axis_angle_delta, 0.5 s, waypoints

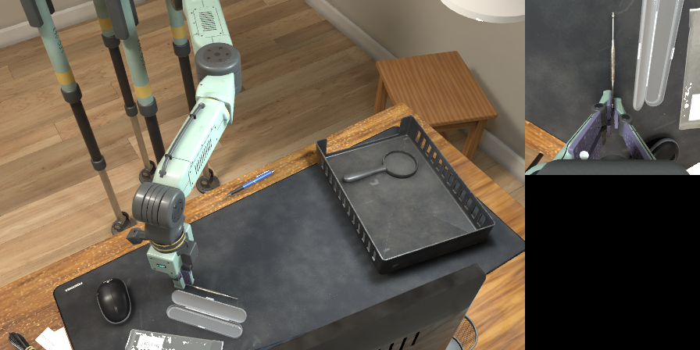R 413 -677 19, 0 0 -100, -6 -100 0, 2. Camera 736 -1153 972, -19 62 -76, 97 25 -3

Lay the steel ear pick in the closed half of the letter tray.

position: 0.0 0.0 2.5; rotation: 0.22 -0.94 -0.25 0.1; gripper: 0.0
